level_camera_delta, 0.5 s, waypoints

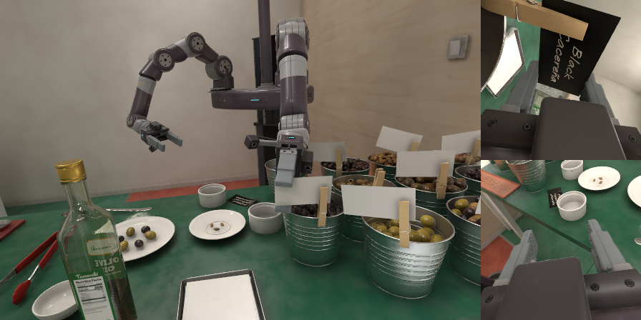R -272 208 945, 73 34 -59, -63 1 -78, 68. L 63 196 425, -26 34 -90, -1 -94 -35, 54. Camera 376, -2 29 96, 100 7 0

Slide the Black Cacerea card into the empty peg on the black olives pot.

R502499495498505504503 L500501500500500500516
